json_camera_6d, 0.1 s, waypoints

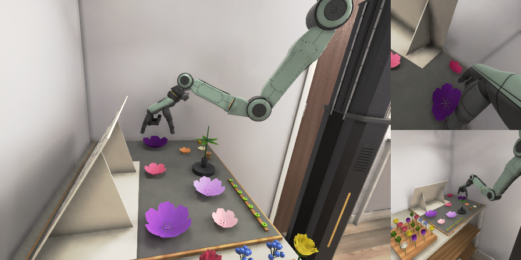R -177 3 894, -8 95 31, -98 -1 -20, 82, tips 20 -12 147, 20 125 148, 8 52 89, -14 49 80. Base. Camera 391, 9 -95 -31
{"arm": {"position": [-0.177, 0.003, 0.894], "rotation": [0.188, 0.316, -0.930, -0.979, -0.013, -0.203], "gripper": 0.082, "thumb": [0.020, -0.012, 0.147], "index": [0.020, 0.125, 0.148], "middle": [0.008, 0.052, 0.089], "ring": [-0.014, 0.049, 0.080]}, "base": [0.000, 0.000, 0.000]}

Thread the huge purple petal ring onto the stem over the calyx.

{"arm": {"position": [-0.187, 0.020, 0.906], "rotation": [0.179, 0.323, -0.930, -0.980, -0.025, -0.197], "gripper": 0.083, "thumb": [0.020, -0.013, 0.147], "index": [0.020, 0.125, 0.148], "middle": [0.008, 0.053, 0.088], "ring": [-0.014, 0.048, 0.079]}, "base": [0.001, 0.000, 0.000]}
